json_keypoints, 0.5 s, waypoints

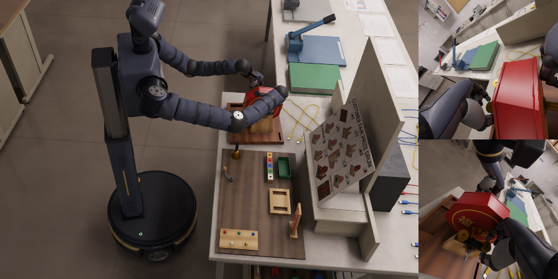R 647 -14 176, 0 0 -100, 28 96 0, 16, tips 15 25 124, 15 68 125, 7 43 74, -10 40 66, -21 39 60. L 610 145 177, 0 0 -100, -86 -51 0, 16, tips 15 -25 124, 16 -69 126, 6 -44 74, -10 -40 66, -21 -39 59. Base. Camera 45 -1425 1535, 14 67 -73, 98 -18 2
{"right": {"points": [646.8, -13.8, 295.8, 641.5, -31.2, 175.9, 651.5, 2.9, 175.7], "thumb": [15.2, 25.1, 124.1], "index": [14.8, 68.2, 125.0], "middle": [6.6, 43.1, 74.1], "ring": [-9.7, 40.5, 65.7], "little": [-20.9, 38.8, 59.6]}, "left": {"points": [610.2, 144.1, 296.6, 594.5, 135.4, 176.5, 625.7, 153.9, 176.6], "thumb": [14.8, -24.9, 124.5], "index": [15.6, -68.8, 125.7], "middle": [5.9, -43.5, 74.4], "ring": [-9.8, -40.0, 66.1], "little": [-21.4, -39.0, 59.4]}, "base": [0.0, 0.0, 0.000]}

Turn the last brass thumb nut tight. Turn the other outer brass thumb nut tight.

{"right": {"points": [646.9, -13.8, 296.7, 642.1, -28.9, 176.8, 651.1, 0.7, 176.7], "thumb": [15.2, 26.2, 124.2], "index": [15.4, 61.3, 125.1], "middle": [6.6, 43.2, 74.3], "ring": [-9.8, 40.5, 65.5], "little": [-20.6, 38.8, 59.6]}, "left": {"points": [610.9, 144.7, 296.3, 598.4, 137.6, 176.4, 622.0, 151.3, 176.2], "thumb": [14.7, -28.8, 124.6], "index": [15.9, -58.4, 125.4], "middle": [6.1, -43.7, 74.1], "ring": [-9.9, -39.8, 65.8], "little": [-21.1, -39.1, 59.9]}}
